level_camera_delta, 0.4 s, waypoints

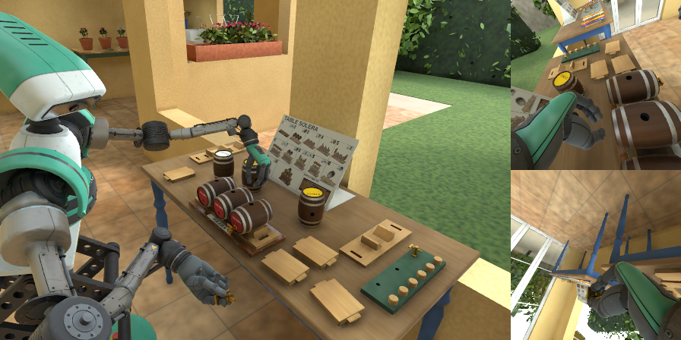R -57 563 518, 71 -33 -62, 41 91 -2, 4, tips 16 34 124, 24 51 126, 6 55 125, -10 42 56, -22 42 51. L 4 578 1070, -22 96 -16, -83 -10 55, 16, tips 15 -31 124, 24 -62 126, 6 -62 125, -10 -40 66, -21 -39 60. Base. Camera 712, 1 44 90, 100 -2 0

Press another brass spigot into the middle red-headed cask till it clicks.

R468495595448469510496t504513496i499497498m500497499r500500500l501500501 L498553498500500500501t500500500i500500500m500500500r500500500l500500500 B500500500
